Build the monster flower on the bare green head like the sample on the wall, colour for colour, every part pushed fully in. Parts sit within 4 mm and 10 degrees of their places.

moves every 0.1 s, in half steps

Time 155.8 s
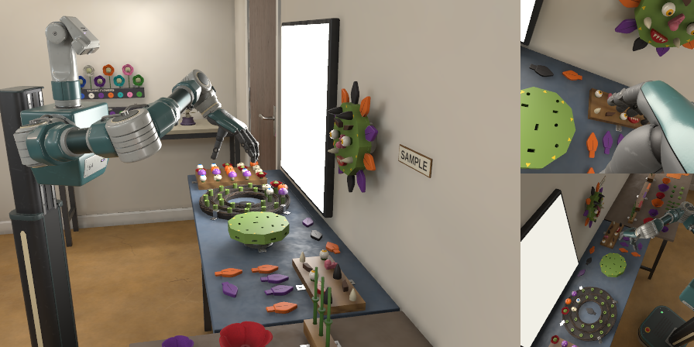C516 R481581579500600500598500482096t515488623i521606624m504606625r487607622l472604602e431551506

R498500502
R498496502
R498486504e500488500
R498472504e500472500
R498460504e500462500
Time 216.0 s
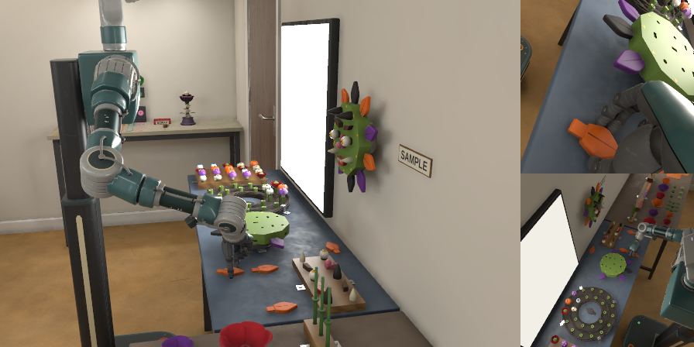C516 R480651545500600499507501600034t515520625i524569626m506569626r490540566l479539560e406576525

R498492502500502502500t501514496i499493498m500494497r500500497l501500497
R498482502500504502500t501515497m500494498l501501497
R502466506498516500500t501515497i499492499m500493498r500500497l501501497
R506454510498532500500r499500497
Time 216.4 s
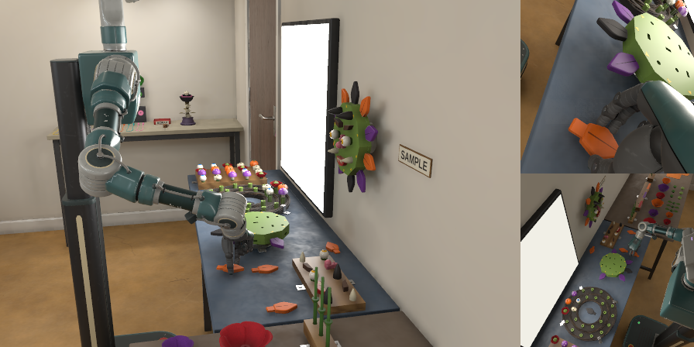C516 R481647545499600499513501599032t515522624i524569626m506568625r491540563l479540556e404574523

R512456516500548500500i499492498l500500498
R516466520500560500500r500500497l500500498
R518478520500568498500
R518488522500570498500r500501497l500501498
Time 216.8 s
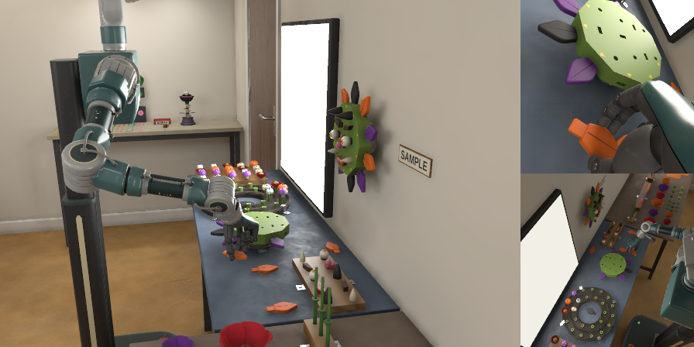C516 R484640548499600499552501585032t515522624i524568625m506568625r490540559l479540554e396572522

R516496522500570500500
R518500522500572500500
R518500522500572500500r500501498l500501498
R518498524500570500500
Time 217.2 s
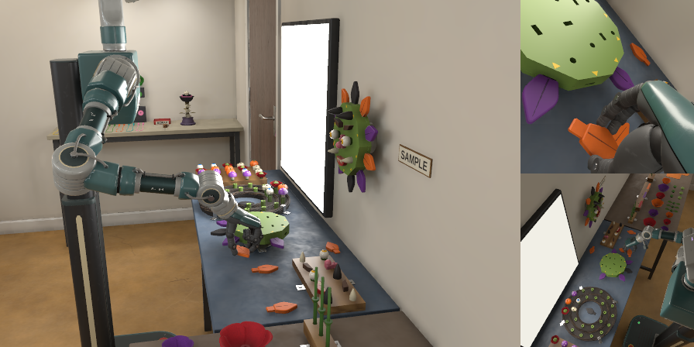C516 R488640553498600500588501548032t515522624i524568625m506568625r490541557l478541552e390575524

R520498522500570500500
R518498520500570500500r499502499
R516498518500560500500
R512500514498548500500
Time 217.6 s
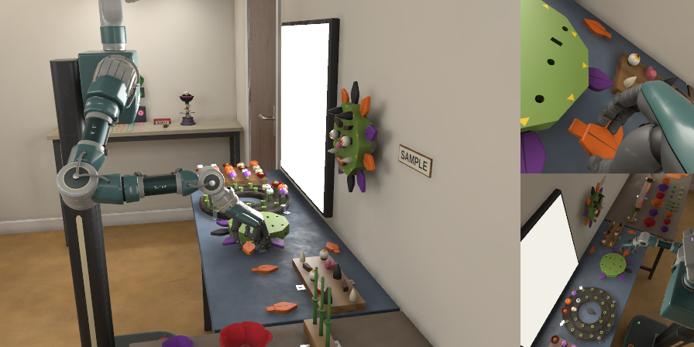C516 R492639557499600501600501501032t515522624i524568625m506568625r490543555l478542551e388590536

R508500508498530500500
hold
hold
hold
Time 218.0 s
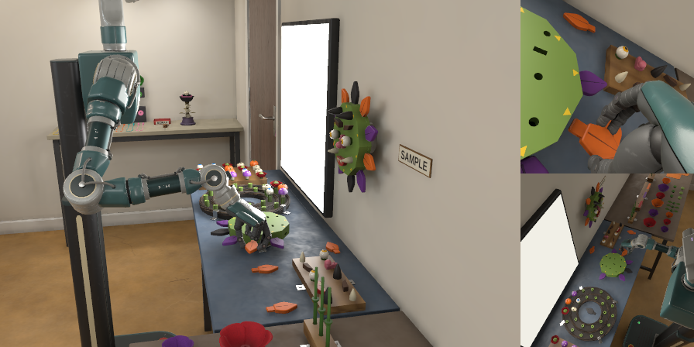C516 R494639558499600501599501488032t515522624i524568625m507568625r489543555l478542551e389594541

R498502506
R500504512500498500500
R502504512
R500500510
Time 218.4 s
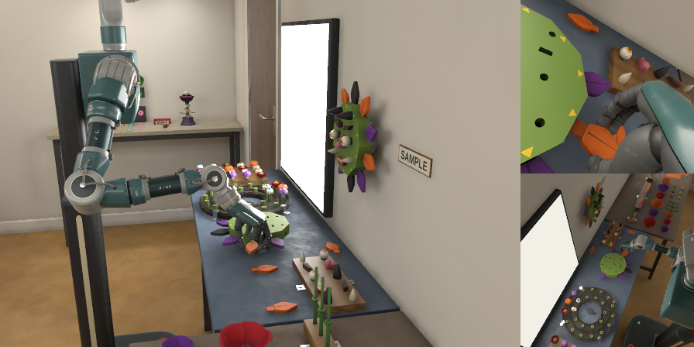C516 R494640559499600501599501489032t515522624i524568625m507568625r489543555l478542551e389595542

R500498510
R500498510
hold
hold
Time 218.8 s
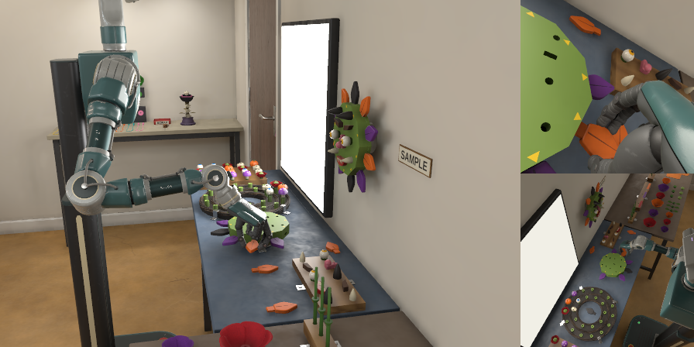C516 R494640561499600501599501489032t515522624i524568625m507568625r489543555l478542551e390595542

hold
R498498512
R500498520
R502500522
R500500518
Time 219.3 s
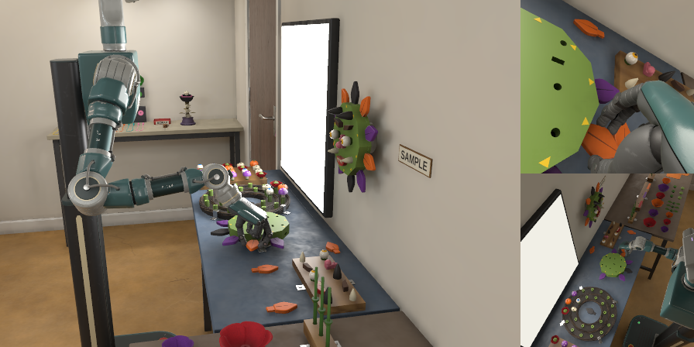C516 R494640564499600501599501489032t515522624i524568625m506568625r489543555l478542551e390597544

hold
hold
hold
R498498504t501507499i500496499m500496499
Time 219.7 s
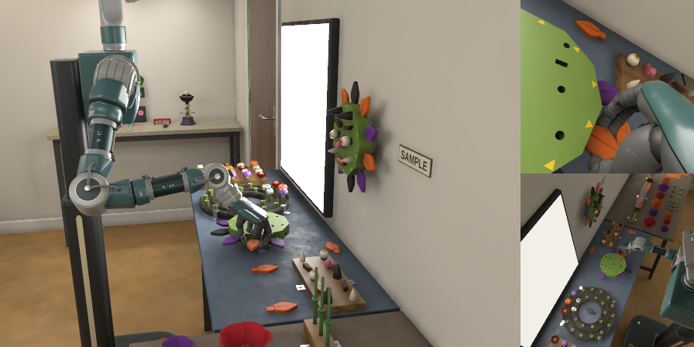C516 R494640565499600501599501489032t514522624i524568625m506568625r489543555l478542551e391597544

Rt501500500i500499500m500499500
R498498504t500499500i500501500m500501500
Rt500499500i500502500m500502500
Rt500498500i500503500m500502500
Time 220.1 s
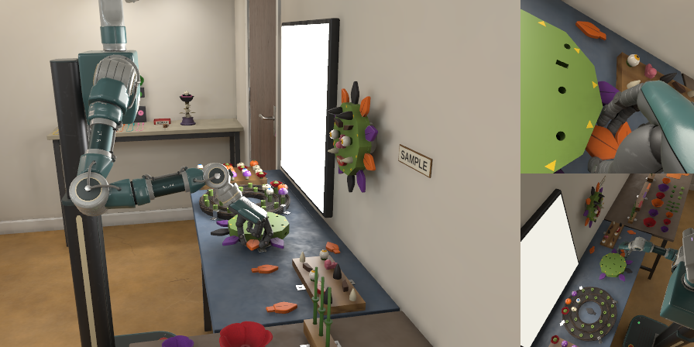C516 R494640565499600501599501489036t514520624i524570625m506571626r489543555l478542551e391597544

Rt500497500i500503500m500503500
Rt500492500i500509500m500510500r500498504l500499503
R498496500t501488500i500514500m500514500
R498488500t501491500r500498507l501498506
